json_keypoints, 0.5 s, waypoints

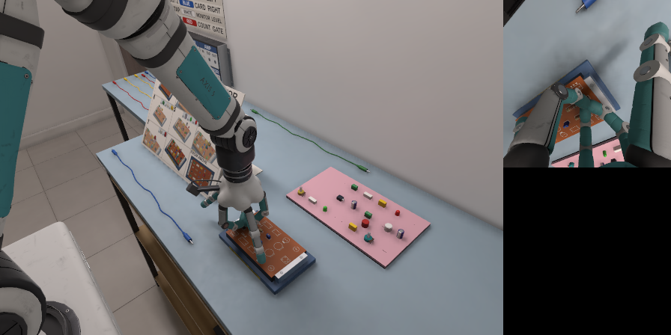R 474 118 841, -2 0 -100, 100 0 -2, 0, tips 0 -7 133, 109 -35 133, 5 4 133, -7 5 133, -107 -35 134. Base. Camera 195 -317 1403, 47 64 -61, 77 -63 -7
{"arm": {"points": [476.1, 117.0, 960.8, 464.2, 117.6, 841.0, 484.2, 117.6, 840.7], "thumb": [0.0, -6.8, 132.7], "index": [109.3, -35.5, 132.6], "middle": [5.0, 3.9, 133.5], "ring": [-7.1, 4.8, 133.0], "little": [-107.1, -35.0, 134.1]}, "base": [0.0, 0.0, 0.000]}

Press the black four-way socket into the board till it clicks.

{"arm": {"points": [474.5, 115.9, 979.2, 457.8, 116.3, 859.5, 485.7, 116.3, 858.9], "thumb": [0.0, -13.9, 132.4], "index": [111.8, -36.5, 130.0], "middle": [9.1, 11.6, 133.8], "ring": [-7.9, 11.2, 132.0], "little": [-111.6, -36.4, 130.1]}}
